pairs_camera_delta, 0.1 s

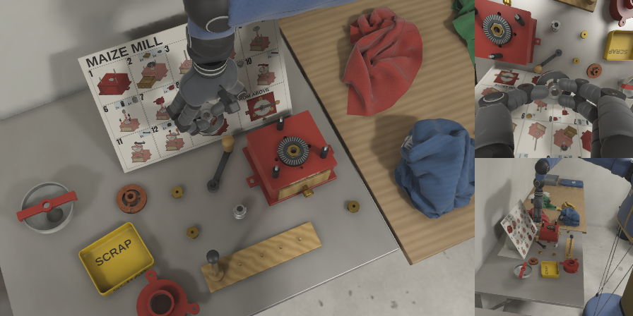R -59 -81 1123, -7 43 90, -85 44 -28, 14, tips 0 -20 158, 15 16 161, -15 18 160. Base. Camera 1213, -1 -40 -92

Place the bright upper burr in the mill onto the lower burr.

position x=+56 y=+8 z=+6 rotation rx=-0.6 ry=+1.4 rz=+2.1 grip=-14 thumb thumb_x=+0 thumb_y=+5 thumb_z=-2 index index_x=+0 index_y=-5 index_z=-3 middle middle_x=+0 middle_y=-5 middle_z=-2 | base forward=+0 left=+0 turn_left=+0.0
